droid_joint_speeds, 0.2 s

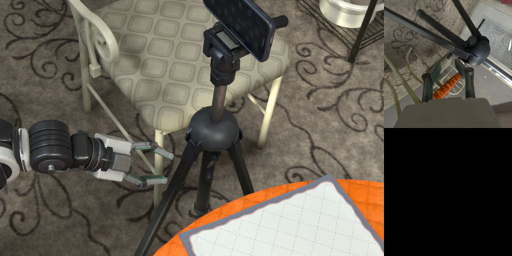R joints -19 28 151 7 34 40, 703 250 762, 76 33 -55, 11 78 62, 37. Torso joints 89. Base. Camera 802 -435 1845, -4 59 -81, 99 15 6

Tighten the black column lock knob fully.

[-0.30, -0.08, -0.08, -1.07, 0.14, 0.47, 0.71, 0.000, 0.000, 0.000, 0.00]
